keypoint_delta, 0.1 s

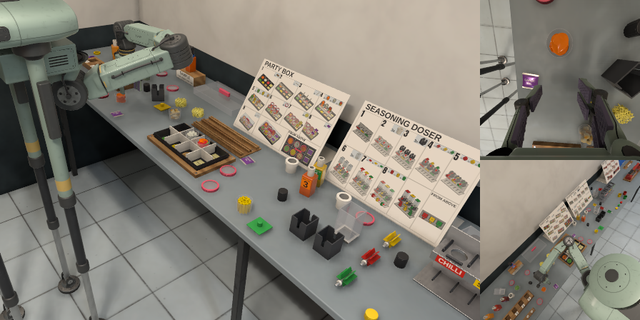R -416 724 1587, 0 100 -1, 69 1 72, 63. Base. Camera 819, 4 55 83, 100 -7 0

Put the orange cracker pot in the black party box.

R463500533499501501499500501 B500500500
